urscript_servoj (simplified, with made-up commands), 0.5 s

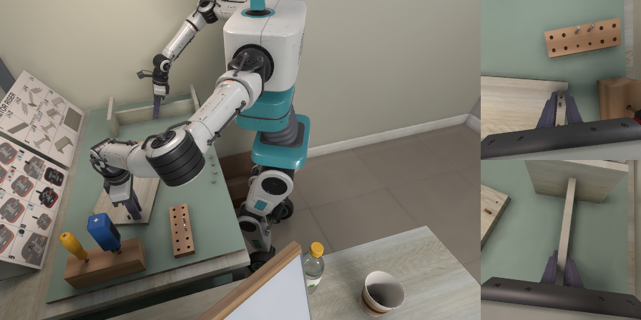R joints 92 20 -127 76 -89 37 30, 596 -104 799, 30 17 -94, 50 -87 0, 16. L joints 91 82 -114 105 83 -67 -128, 369 454 822, 0 0 -100, -47 88 0, 19. Torso joints 384. Base. Camera -105 863 1534, 20 -69 -69, -97 -25 -4
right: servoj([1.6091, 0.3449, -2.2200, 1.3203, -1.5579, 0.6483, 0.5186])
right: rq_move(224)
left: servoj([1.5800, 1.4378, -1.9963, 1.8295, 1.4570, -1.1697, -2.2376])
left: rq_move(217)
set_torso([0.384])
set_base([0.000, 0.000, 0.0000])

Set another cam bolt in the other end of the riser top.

right: servoj([1.6061, 0.3474, -2.2166, 1.3179, -1.5511, 0.6473, 0.5104])
right: rq_move(255)
left: servoj([1.6182, 1.4843, -1.9498, 1.8804, 1.4678, -1.2526, -2.2374])
left: rq_move(200)
set_base([0.000, 0.000, 0.0002])
